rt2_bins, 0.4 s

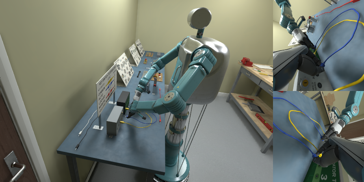R 425 40 58, 43 4 -90, 5 100 7, 0, tips 16 37 124, 16 58 125, 7 45 62. L 430 176 58, 42 -8 -90, 5 100 -7, 0, tips 15 -36 124, 16 -57 125, 7 -45 64. Base. Camera 321 1072 770, 6 -88 -48, -99 -12 8

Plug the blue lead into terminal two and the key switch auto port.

0 132 127 128 130 127 126 255 128 128 128 128 128 128 128 128 128 133 128 128 129 130 130 255 128 128 128 128 128 128 128 128 128 128 128 128
